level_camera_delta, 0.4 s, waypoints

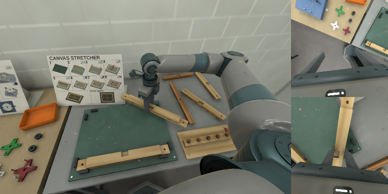R 21 500 409, 1 100 -1, 51 0 86, 40. L -513 264 -3, 1 100 0, 75 0 66, 128. Base. Head -25 46. Camera 566, 0 72 69, 100 0 0

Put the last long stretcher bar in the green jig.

R368500505500442501490 L499500500500500500500 B500500500
